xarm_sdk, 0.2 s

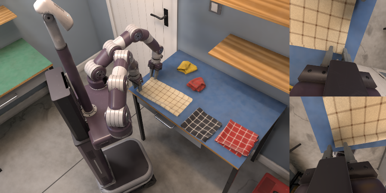R 306 206 795, 5 1 -100, 40 -92 1, 38. L 457 262 788, -28 -13 -95, -44 90 0, 32. Base. Camera -21 -922 2066, 20 62 -76, 91 -41 -9
right.set_servo_cartesian([306.2, 206.0, 795.3, 179.6, -2.6, 23.7])
right.set_gripper_position(346)
left.set_servo_cartesian([457.2, 261.9, 788.0, 179.9, -17.8, -153.9])
left.set_gripper_position(286)
base.move(0.0, 0.0, 0.0)

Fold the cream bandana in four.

right.set_servo_cartesian([305.9, 205.8, 789.3, 179.6, -2.6, 23.7])
left.set_servo_cartesian([457.3, 262.6, 782.4, 180.0, -17.6, -153.9])
